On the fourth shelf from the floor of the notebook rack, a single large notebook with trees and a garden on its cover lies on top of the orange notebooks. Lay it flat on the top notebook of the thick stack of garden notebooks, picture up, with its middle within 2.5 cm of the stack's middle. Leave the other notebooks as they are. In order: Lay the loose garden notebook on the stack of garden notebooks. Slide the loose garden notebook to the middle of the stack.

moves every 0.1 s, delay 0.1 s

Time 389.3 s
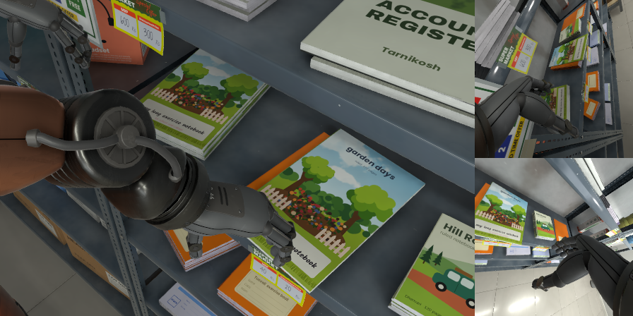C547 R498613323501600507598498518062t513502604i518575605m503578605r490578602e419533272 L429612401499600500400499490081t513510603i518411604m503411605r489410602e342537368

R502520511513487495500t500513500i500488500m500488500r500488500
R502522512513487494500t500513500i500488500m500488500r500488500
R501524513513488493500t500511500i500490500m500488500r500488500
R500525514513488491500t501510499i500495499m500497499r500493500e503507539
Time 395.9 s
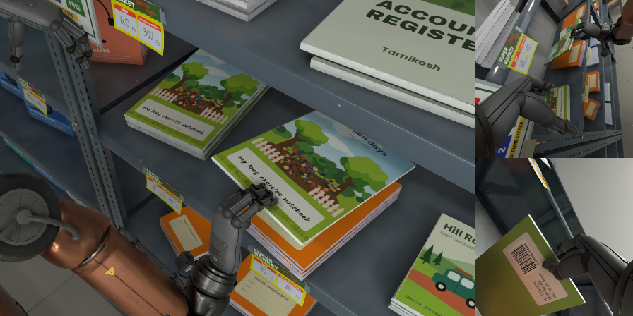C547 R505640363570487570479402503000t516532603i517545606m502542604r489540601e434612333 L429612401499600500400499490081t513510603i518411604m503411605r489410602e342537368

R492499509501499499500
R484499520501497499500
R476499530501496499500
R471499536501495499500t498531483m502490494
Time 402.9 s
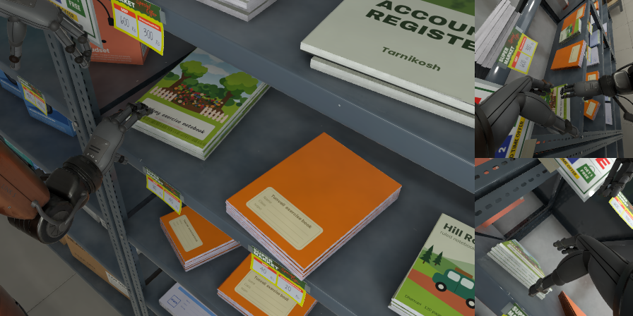C547 R451655408541557571529418549080t513489603i518587605m503590605r490590602e410579339 L429612401499600500400499490081t513510603i518411604m503411605r489410602e342537368

hold
hold
hold
hold
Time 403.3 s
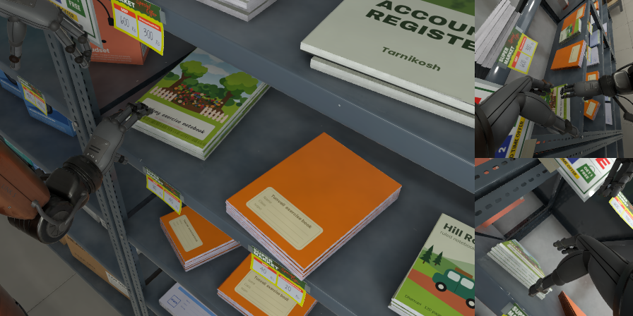C547 R451655408541557571529418549080t513489603i518587605m503590605r490590602e410579339 L429612401499600500400499490081t513510603i518411604m503411605r489410602e342537368

done
